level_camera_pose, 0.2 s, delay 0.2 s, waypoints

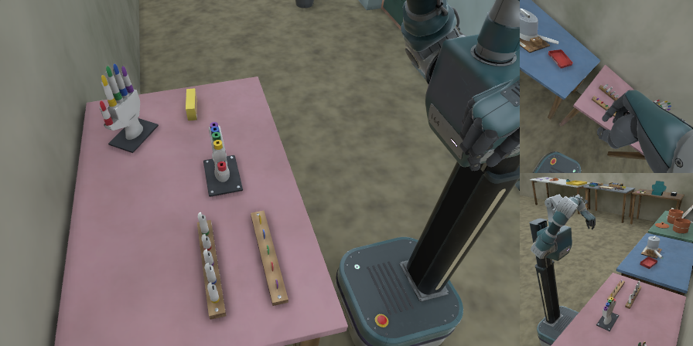R 329 455 421, 0 100 0, -97 0 -24, 5, tips 15 32 124, 16 61 125, 6 44 74, -10 40 66, -22 39 59. Base. Camera 856, -3 74 67, 100 4 0
R582614355500600500403500476005t500500500i500500500m500500500r500500500l500500500 B500500500

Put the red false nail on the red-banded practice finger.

R582613357500600500403500476005t499500501i499501500 B499498499
